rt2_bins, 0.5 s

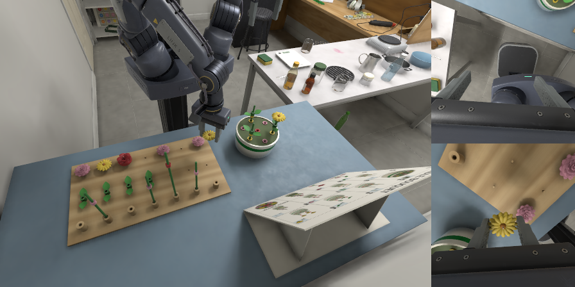R 484 -168 107, 0 0 -100, -88 -48 0, 45. L 296 193 351, 0 0 -100, 0 -100 0, 110. Camera 863 -456 632, -49 41 -76, 59 81 6

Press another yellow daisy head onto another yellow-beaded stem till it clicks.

0 129 205 174 127 128 142 173 128 128 128 128 128 128 0
